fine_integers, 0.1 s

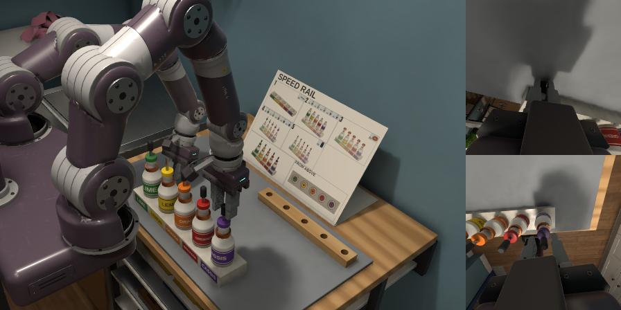R 361 -156 1056, 0 0 -100, 11 -99 0, 32. L 438 176 884, -34 -8 -94, 23 -97 0, 14. Base. Camera -188 -831 1806, 53 63 -57, 78 -62 4
36111,-15625,105600,31363,1763,72,3200,43757,17643,88416,30344,3553,-5483,1407,0,0,0

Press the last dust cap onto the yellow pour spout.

36112,-15669,107120,31374,1773,60,3200,43742,17601,90118,30310,3683,-5496,8,6,11,0
